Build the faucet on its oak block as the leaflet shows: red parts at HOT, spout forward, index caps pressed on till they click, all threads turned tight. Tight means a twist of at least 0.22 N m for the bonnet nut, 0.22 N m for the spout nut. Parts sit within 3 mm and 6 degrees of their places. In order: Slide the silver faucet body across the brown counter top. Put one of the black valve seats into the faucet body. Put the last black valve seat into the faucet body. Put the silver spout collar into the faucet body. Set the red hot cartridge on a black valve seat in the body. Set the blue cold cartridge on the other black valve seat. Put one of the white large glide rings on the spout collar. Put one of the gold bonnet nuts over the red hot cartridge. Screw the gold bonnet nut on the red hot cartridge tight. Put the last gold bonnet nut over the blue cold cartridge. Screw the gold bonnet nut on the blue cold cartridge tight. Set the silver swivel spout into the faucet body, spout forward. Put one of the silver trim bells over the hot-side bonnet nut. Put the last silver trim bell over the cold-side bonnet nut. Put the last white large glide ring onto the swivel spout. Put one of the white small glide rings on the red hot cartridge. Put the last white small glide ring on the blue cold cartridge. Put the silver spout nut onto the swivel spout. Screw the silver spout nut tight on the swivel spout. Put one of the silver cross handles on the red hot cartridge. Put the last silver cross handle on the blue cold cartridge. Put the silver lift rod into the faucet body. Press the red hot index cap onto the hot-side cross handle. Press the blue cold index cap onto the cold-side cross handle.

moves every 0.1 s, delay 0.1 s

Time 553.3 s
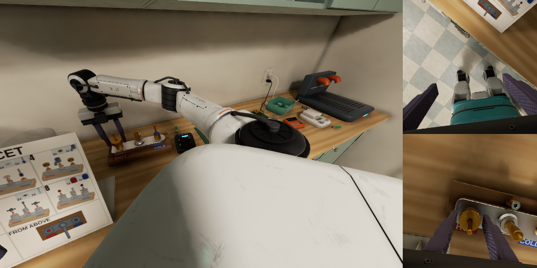C539 R407609359500600500584500555050e481549347 L443551240500600500532500595128e423500169 E429539

R500500500500446501500
R500500500500446501500
R500500500500446500500
R500500500500446500500
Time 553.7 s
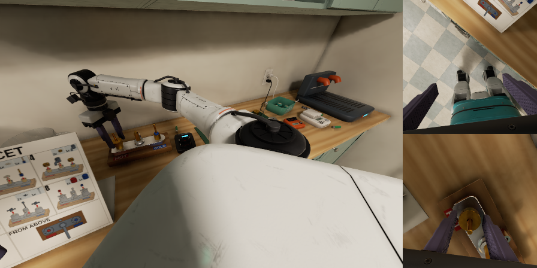C539 R407609359500600500506500600050e481549348 L443551240500600500532500595128e423500169 E429539

R500500500500446500500
R500500500500446500500
R500500500500446500500
R500500500500446501500
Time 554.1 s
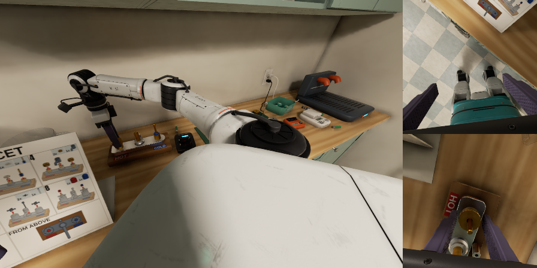C539 R407609359500600499439500579050e481548348 L443551240500600500532500595128e423500169 E429539

R500500500499445500500
R500500500500445500500
R499500500500446500500
R500500500500446500500
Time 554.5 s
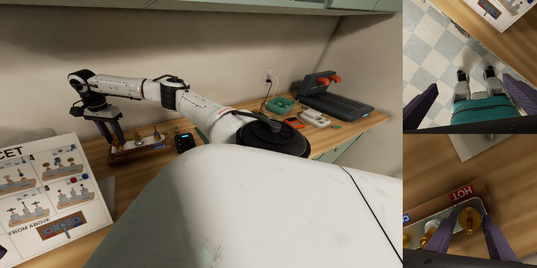C539 R407609359500600499400500508050e481548348 L443551240500600500532500595128e423500169 E429539

R501500500500446500500
R501500500500446500500
R500500500500446500500
R500500500500449500460
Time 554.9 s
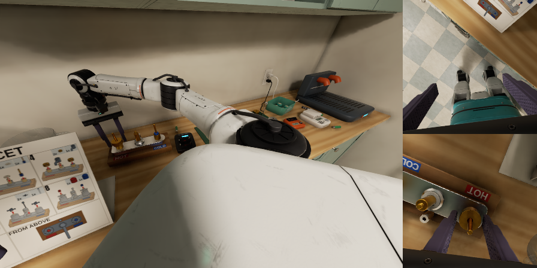C539 R407609359500600499427500432050e481547347 L443551240500600500532500595128e423500169 E429539

R500500500500469500460
R500500500500490500460
hold
R500500501500500500460
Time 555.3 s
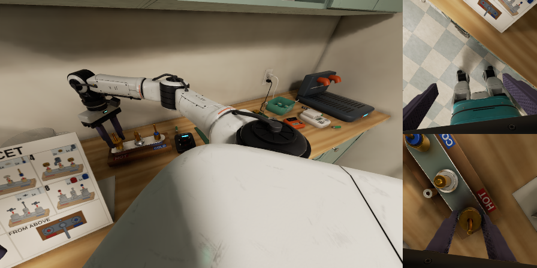C539 R407609359501600499467500406040e481547347 L443551240500600500532500595128e423500169 E429539

hold
hold
hold
R500500500500523500500
R500500500500546500500
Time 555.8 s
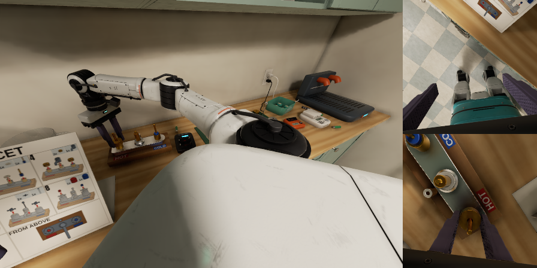C539 R407609359501600499454500411040e481547347 L443551240500600500532500595128e423500169 E429539

R500500500500554500500
R500500500500554500500
R500500500500554500500e501497501
R500500500500554500500
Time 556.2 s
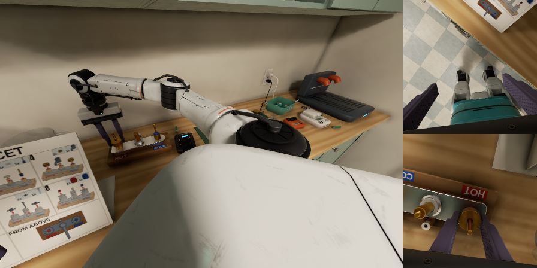C539 R407609359500600499404500473040e481547348 L443551240500600500532500595128e423500169 E429539

R500500500500554499500
R499500500500554499500
R499499500500555500500
R499499500500555499500
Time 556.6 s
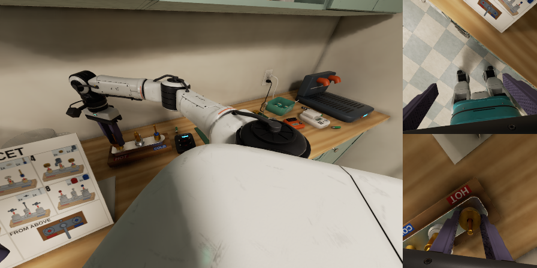C539 R407610359500600499415500553040e481548348 L443551240500600500532500595128e423500169 E429539

R499499500500554499500
R499499500500554500500
R499499500500554500500
R499499500500554500500
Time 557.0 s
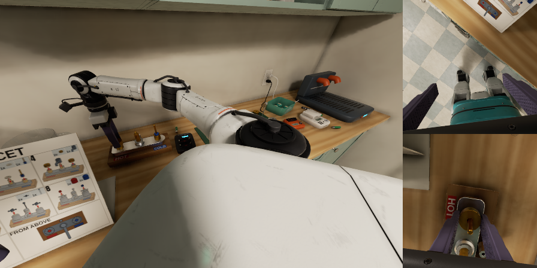C539 R407610359500600500471500596040e481548348 L443551240500600500532500595128e423500169 E429539

R499499500500555500500
R499499501500555500500
R499499501500554500500
R499499501500554500500
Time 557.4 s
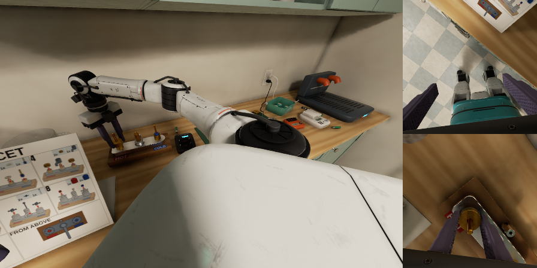C539 R407610359500600500551500586040e481549348 L443551240500600500532500595128e423500169 E429539

R499499501500555500500
R499499501500555500500
R499499501500554500500
R499499501500554500500
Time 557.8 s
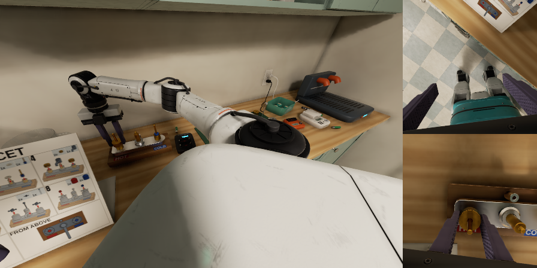C539 R407610359500600500598500520040e481550348 L443551240500600500532500595128e423500169 E429539

R499499501500555500500
R500499501500555499500
R500499501500554499500
R500499501500554499500
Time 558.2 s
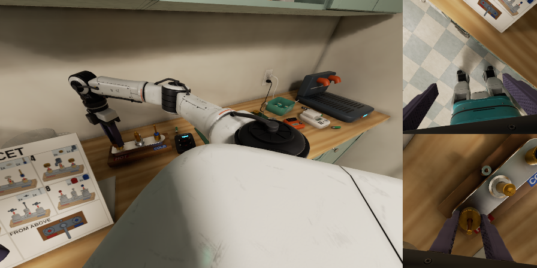C539 R407610359500600500575500433040e481551347 L443551240500600500532500595128e423500169 E429539

R500499501500554499500
R500499501500551499510
R500499501500532499500
hold
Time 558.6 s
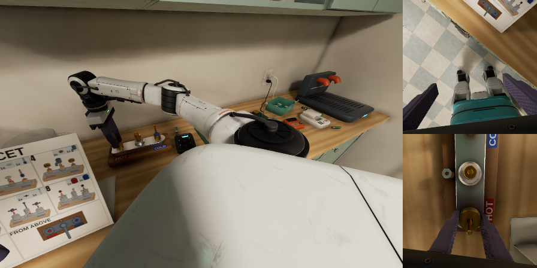C539 R407610359500600500516500401046e481551347 L443551240500600500532500595128e423500169 E429539

hold
R500499499499500500500
hold
hold
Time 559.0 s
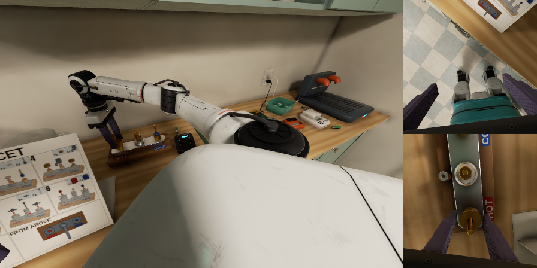C539 R407610359500600499514499401050e480551347 L443551240500600500532500595128e423500169 E429539

hold
R500500500500477500500
R500500500500454500500
R500500500500446501500
R500501500500446501500
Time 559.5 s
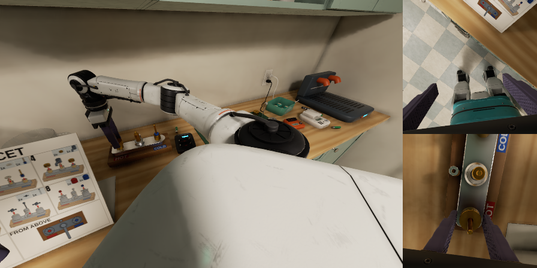C539 R407609359501600499556499417050e481551347 L443551240500600500532500595128e423500169 E429539

R500501500501446500500
R500500500501446500500
R500499500500445500500
R500500501500446500500
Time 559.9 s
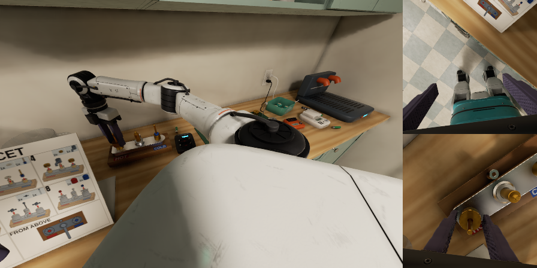C539 R407610359500600500597500474050e481550347 L443551240500600500532500595128e423500169 E429539

R500500500500446501500
R500500500499446501500
R500500501500446500500
R499500500500446500500
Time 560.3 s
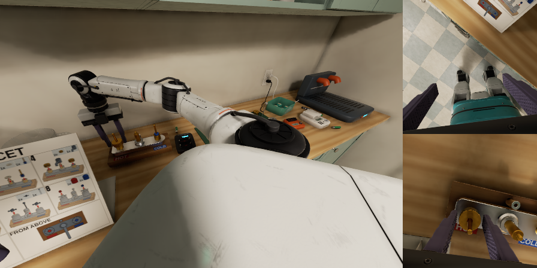C539 R407610359500600500584501554050e481550348 L443551240500600500532500595128e423500169 E429539

R499500499500446500500
R500500500500446500500
R500500500500445501500
R500500500500446501500
